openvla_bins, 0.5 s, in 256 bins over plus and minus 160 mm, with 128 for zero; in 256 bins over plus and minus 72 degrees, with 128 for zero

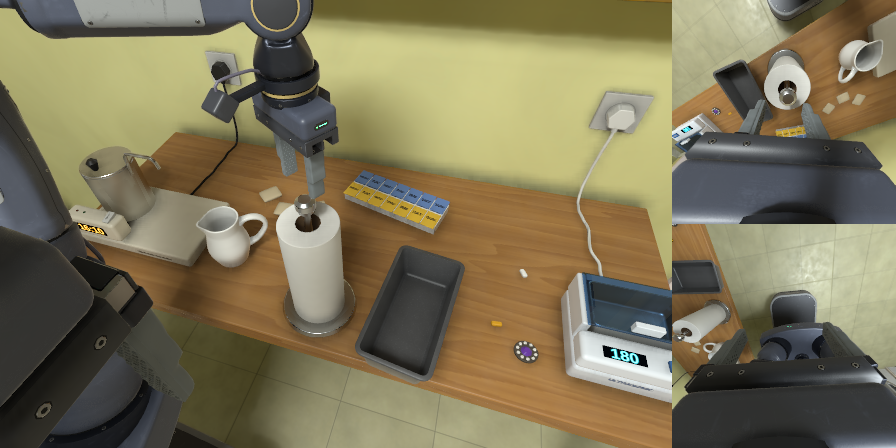R -106 118 156, 4 68 73, -36 69 -62, 110. L -45 -64 527, 5 68 73, -63 -55 56, 52. Camera 675, -5 -68 -73

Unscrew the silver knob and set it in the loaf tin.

128 128 128 128 128 128 255 127 133 140 129 145 146 121
